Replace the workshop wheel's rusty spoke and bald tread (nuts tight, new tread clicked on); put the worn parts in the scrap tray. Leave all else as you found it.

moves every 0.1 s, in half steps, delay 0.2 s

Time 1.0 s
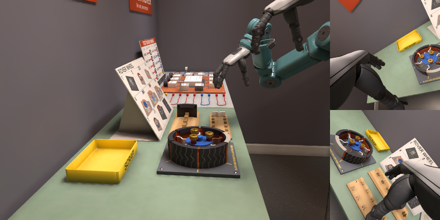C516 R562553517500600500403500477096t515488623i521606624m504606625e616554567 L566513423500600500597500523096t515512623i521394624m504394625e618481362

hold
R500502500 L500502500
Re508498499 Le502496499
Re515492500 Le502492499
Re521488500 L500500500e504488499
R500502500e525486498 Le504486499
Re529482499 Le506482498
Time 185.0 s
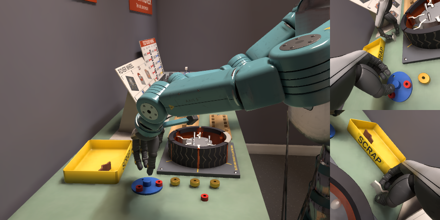C516 R487595474500600500401500488024t515527625i524566625m506566625e571540518 L487586418500600500549500413023t515472624i523434625m506435625e554517359

R500500500
hold
Rt500506500i500495500m500496500
hold
Rt500506500i500495500m500495500
Rt500505500i500495500m500495500
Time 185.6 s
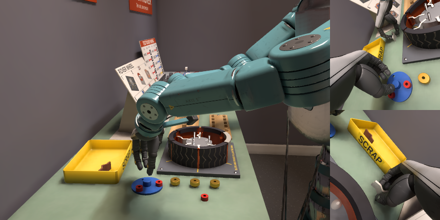C516 R487595474500600500401500488019t515530625i524564626m506565625e571540518 L487586418500600500549500413023t515472624i523434625m506435625e554517359

Rt500505500i500495500m500495500
Rt500505500i500494500m500495500
Rt500503499i500498500m500499500
Rt501510496i499496498m500497498
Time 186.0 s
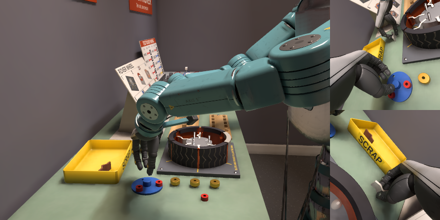C516 R487595474500600500401500488009t515535625i524559626m507559625e571540518 L487586418500600500549500413023t515472624i523434625m506435625e554517359

Rt502516494i498494497m499495497
Rt502517494i498493497m499493497
R500490500i499492497m499492496
R500472500500494500500
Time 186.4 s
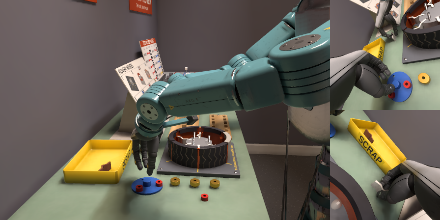C516 R487595474500600500401500488007t515537624i523558625m506559625e571540518 L487586418500600500549500413023t515472624i523434625m506435625e554517359

R498444501500476500500t501513496i499494498m500493497
R498418501501452497500t501510497i499495499m500495498
R510400499500430494500t501511496i499495498
R530392495499414492500t501513496i499494498m499494498
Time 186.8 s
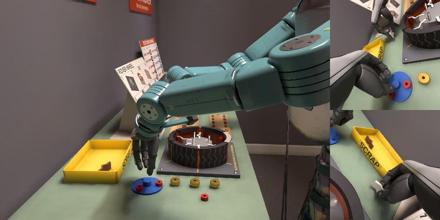C516 R487587474500600500403500477007t515537624i524557625m507559625e570539520 L487586418500600500549500413023t515472624i523434625m506435625e554517359

R563410486498406492500t501515495i499493497m499493497
R598448479498402492500m499492497
R620480476497402490500m499492496
R628496474494404489500
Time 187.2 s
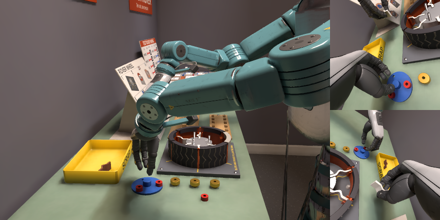C516 R499567471504600502441504419006t515537624i524557625m507559625e566532532 L487586418500600500549500413023t515472624i523434625m506435625e554517359

R628502474494404489500
R626506474494406489500
R607516478494418489500
R573532485494438489500
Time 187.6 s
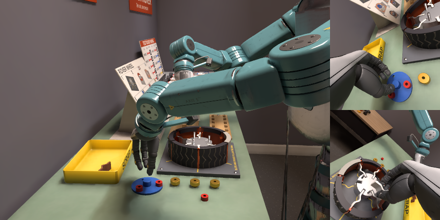C516 R522567467507600504498504400006t515537624i524557625m506559625e568534534 L487586418500600500549500413023t515472624i523434625m506435625e554517359

R539534492498460492500
R515518495499482496500t501513495i499495498m500494497
R504504499t501511497i499496499m500495498
hold
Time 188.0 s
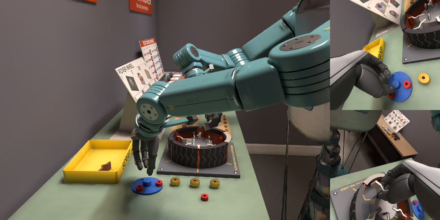C516 R536572464511599504537500407006t515537624i524557625m506559625e569536531 L487586418500600500549500413023t515472624i523434625m506435625e554517359

hold
R501506502498510501500
R499514503498518501500
R501518502
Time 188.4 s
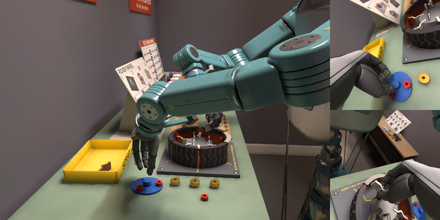C516 R536573464511599503535499406007t515537625i523558625m507559625e570537531 L487586418500600500549500413023t515472624i523434625m506435625e554517359

R502518499498504501500
R500518500
R501516502
R505514503
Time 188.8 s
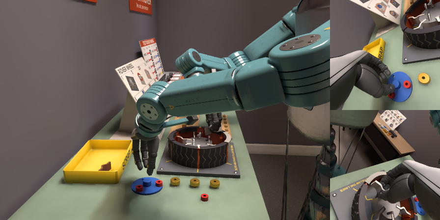C516 R536576464511599502529498404007t515537625i523558625m507559625e572539532 L487586418500600500549500413023t515472624i523434625m506435625e554517359

R507512502
R505510503
R503510501
R503510501
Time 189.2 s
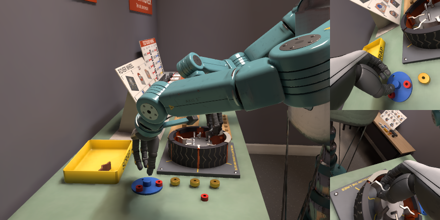C516 R537579464511599502529498404007t515537625i523558625m507559625e573540533 L487586418500600500549500413023t515472624i523434625m506435625e554517359

R501508502
R500506500
R501504497
R502504499
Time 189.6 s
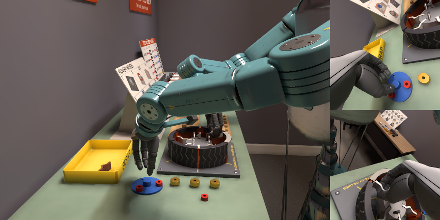C516 R537581465511599502529498404007t515537625i523558625m507559625e573540533 L487586418500600500549500413023t515472624i523434625m506435625e554517359

R501504502
R500506500
R499506498
R499508498
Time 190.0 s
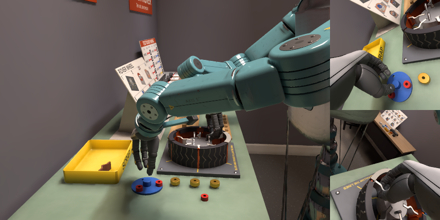C516 R537581465511599502529498404007t515537625i523558625m507559625e574541533 L487586418500600500549500413023t515472624i523434625m506435625e554517359

R500512500
R503514501499500503500
R503512501498500507500
R503512501495500512500
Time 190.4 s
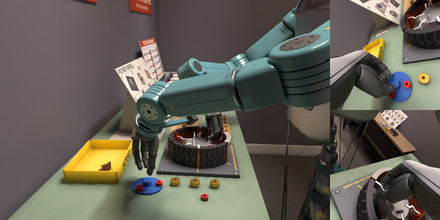C516 R537584464511599502529498404007t515537625i523558625m507559625e574541533 L487586418500600500549500413023t515472624i523434625m506435625e554517359

R503512501494500514500
R503510501495500512500
R503508501496500508500
R502506499
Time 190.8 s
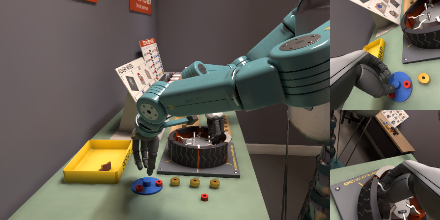C516 R538586465502600498530498404007t515537625i523558625m507559625e577544535 L487586418500600500549500413023t515472624i523434625m506435625e554517359

hold
Rt501512496i500495498m499493497
Rt501514495i499494498m499492497
Rt502515494m499492496
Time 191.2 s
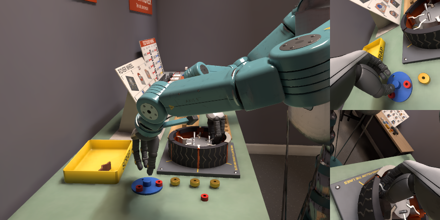C516 R538587465500600497530497405007t515537625i523558625m507559625e578545536 L487586418500600500549500413023t515472624i523434625m506435625e554517359

Rt501508497i499497499m500496498 L500508500
Rt500499500i501500500m501500500 L500522500500502500500
Ri500501500m500501500 L500532500
Rt500499500i500502500m500502500 L499532498
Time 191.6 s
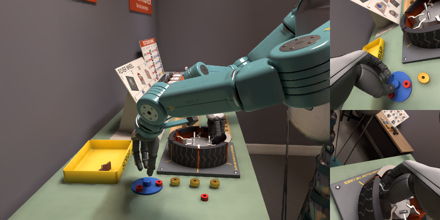C516 R538587465500600497530497405007t515536624i523558625m507559625e578545536 L487588418500600500548500412023t515472624i523434625m506435625e554518360

R501488502t500498500i500503500m500503500 L499526498
R500468500t500497500i500503500m500503500e489488512 L500524500
R499448503500502500500t500492500i500507500m500507500e486482515 L500518500
R498438507500504500500m500505500
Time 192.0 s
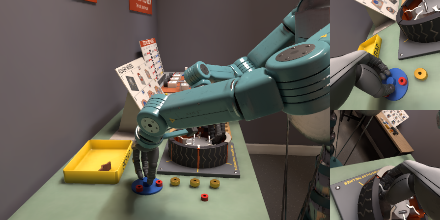C516 R538585465500600497530497405012t515534625i524560625m507562625e578544536 L487593418500600500548500412023t515472624i523434625m506435625e554520362

R495436531500508500500t500496500i500504500m500502500
R492448572502510499500
R484468606502514499500 L500502500
R480486620500516500500
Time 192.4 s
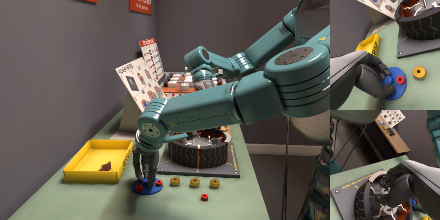C516 R537573469500600497526497403024t515527625i524566625m507566625e576541541 L487595418500600500548500412023t515472624i523434625m506435625e554522363

R481498624499516498500
R482500626501514497500
R482502628502514499500
R482500626502516499500
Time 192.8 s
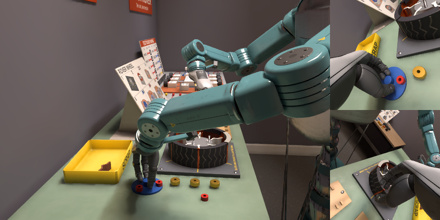C516 R533570498500600498513498401024t515527625i524566625m507566625e584536560 L487595418500600500548500412023t515472624i523434625m506435625e554522363

R482500626502516499500
R482500626502516499500
R482502626502516499500
R482500626502514499500
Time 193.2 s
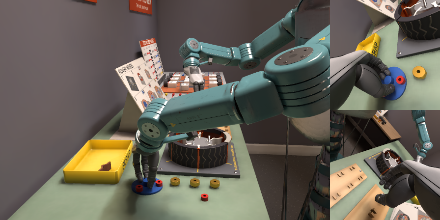C516 R529570521500600498503498400024t515527625i524566625m507566625e590533568 L487595418500600500548500412023t515472624i523434625m506435625e554522363

R481500624503514501500
R482502621503516501500
R485510604502514499500
R490522573502510499500
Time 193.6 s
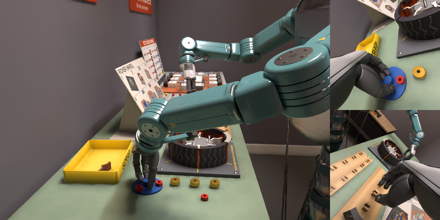C516 R525570548500600499492499400024t515527625i524566625m507566625e593528574 L487595418500600500548500412023t515472624i523434625m506435625e554522363

R494524540
R497512516
hold
hold
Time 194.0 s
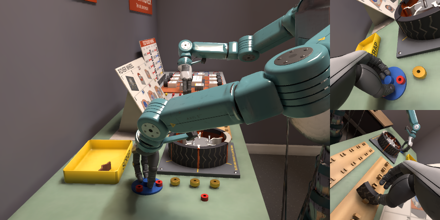C516 R523574562500600499486499401024t515527625i524566625m507566625e592525575 L487595418500600500548500412023t515472624i523434625m506435625e554522363

Lt500498500i500501500m500503500
Lt500496500i500504500m500505500
Lt500496500
Lt500496500i500504500m500505500
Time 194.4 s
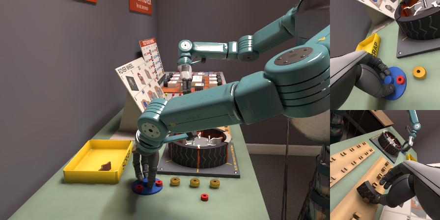C516 R523574561500600500487500401024t515527625i524566625m507566625e592525575 L487595418500600500548500412021t515471624i523435625m506436625e554522363

Lt500501500i500499500m500501500
Lt500495499i500501500m500503499
Lt501489497i499504499m500505498
Lt501487496i499505498m500506497
L500498500t501491498i500504499m500505498
L500488500t501490498i500505499m500506498
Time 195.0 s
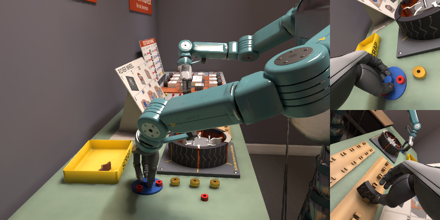C516 R523574561500600500486500401024t515527625i524566625m507566625e592525575 L487595418500600500548500412015t515468624i523438625m506439626e554522363

L500474500
L500456500t500490497e496472482
L501440502501502502500m500506497e499464477
L507426508t500488496i499506498e500460475
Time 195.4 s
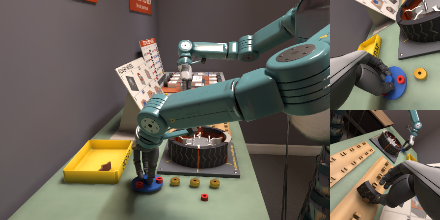C516 R523574561500600500486500401024t515527625i524566625m507566625e592525575 L487592418500600500548500412014t516468625i524438625m506440626e554520362

L516418518500502500500t501487496i498507498m500507497
L534428535t501486496
L551446553501502497500
L563472564
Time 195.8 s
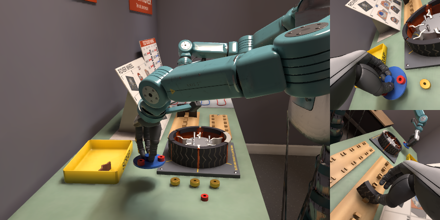C516 R523574561500600500486500401024t515527625i524566625m507566625e592525575 L491574422499600500547500412014t516468624i524438625m507440625e554511356

L566490569500502500500
L567498573
L567498573502502499500
L569500570
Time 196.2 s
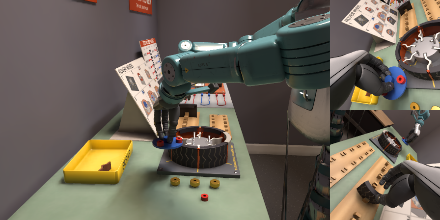C516 R523574561500600500486500401024t515527625i524566625m507566625e592525575 L502571434499600500546500411014t516468624i524438625m507440625e554510355

L569500570500502500500e485510526
L566500567500502500500e483510531
L558502563
L545512549501502497500
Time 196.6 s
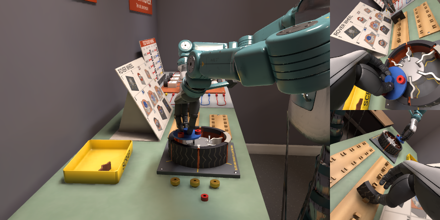C516 R523574561500600500487500401024t515527625i524566625m507566625e592525575 L517571449499600500545500411014t516468624i524438625m507440625e552512359

R500500500 L529518531
L515516514
hold
hold
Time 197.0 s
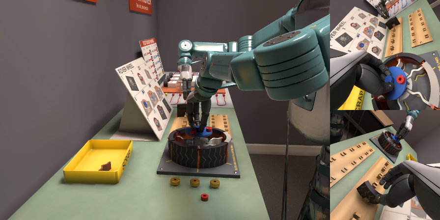C516 R523574561500600500486500401024t515527625i524566625m507566625e592525575 L525574458500600500544500410014t516468624i524438625m507440625e550516365

hold
L497500499501498502500
L497502497
L499504496
L499506498
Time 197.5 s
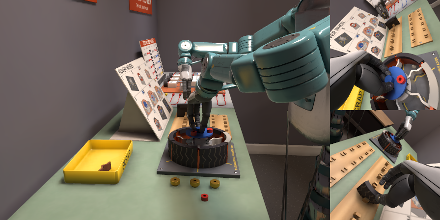C516 R523574561500600500486500401024t515527625i524566625m507566625e592525575 L525574458500600501544501410014t516468624i524438625m507440625e550516365

L500506500
L501506502
L500506500
L500508500
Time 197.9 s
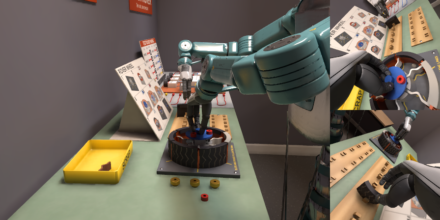C516 R523574561500600500486500401024t515527625i524566625m507566625e592525575 L525575458500600501545501410014t516468624i524438625m507440625e551517365

L500508500
L500506500
L500508500
L500510500
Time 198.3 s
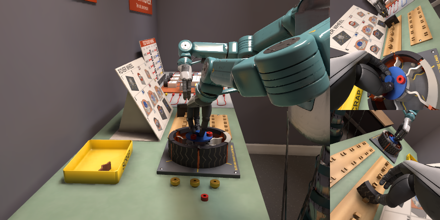C516 R523574561500600500486500401024t515527625i524566625m507566625e592525575 L525577458500600501545501410014t516468624i524438625m507440625e551518365

L500512500
L500510500
L502510499
L500508500
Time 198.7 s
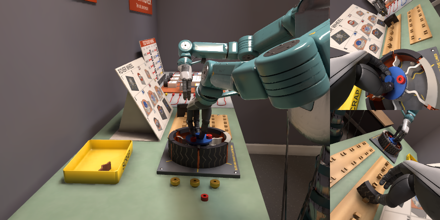C516 R523574561500600500486500401024t515527625i524566625m507566625e592525575 L525579458500600501545501410014t516468624i524438625m507440625e551519366

L500506500
hold
hold
L500500500
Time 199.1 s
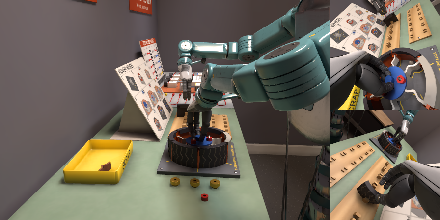C516 R523574561500600500486500401024t515527625i524566625m507566625e592525575 L525581458500600501545501410014t516468624i524438625m507440625e551520366

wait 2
Lt500493498i500504499m500504499
Lt500501500i500501500m500501500
Li500499500m500499500
Lt500501500i499498500m500498500
Lt500501500i500497500m500497500
Lt500502500i500497500m500497500
Lt500504500i500497500m500497500
Lt500502500i500499500m500497500
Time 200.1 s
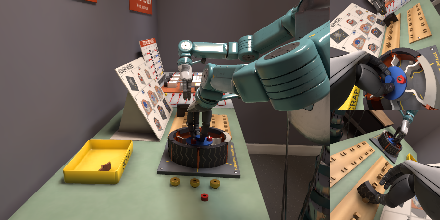C516 R523574561500600500486500401024t515527625i524566625m507566625e592525575 L525581458500600501545501410019t516470624i524435626m507437626e551520366

hold
hold
L500492500
L500478500
L498464488
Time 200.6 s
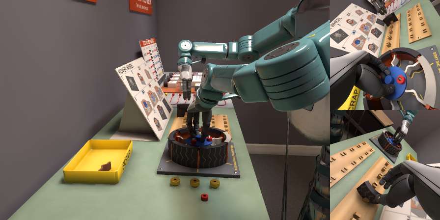C516 R523574561500600500486500401024t515527625i524566625m507566625e592525575 L525581458500600501545501410024t515473624i524434626m507434626e551520366

L499458465
L498464434
L494480403
L492492385e555460415
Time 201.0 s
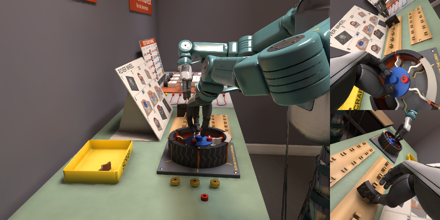C516 R523574562500600500486500401024t515527625i524566625m507566625e592525575 L525574455500600501545501410024t515473624i524434626m507434626e552516362

L493498378499498498500e562458419
L495500380e567460426
L495502380
L494514384
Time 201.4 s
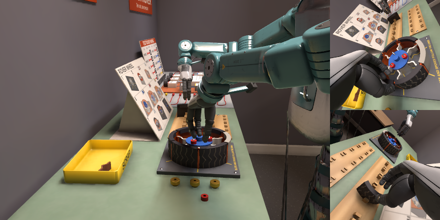C516 R523574561500600500486500401024t515527625i524566625m507566625e592525575 L524571432499600501545501411024t515473624i524434626m507434626e563508345

L493534393
L496556422498500501500
L497570459
L500566485
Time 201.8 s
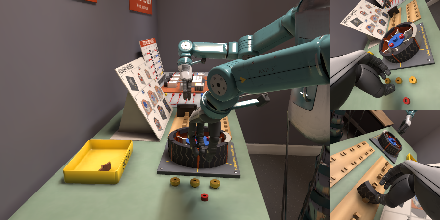C516 R523574561500600500486500401024t515527625i524566625m507566625e592525575 L522576406500600501546501411024t515473624i524434626m507434626e578503333

L499550498
L500528500
L500512500
hold
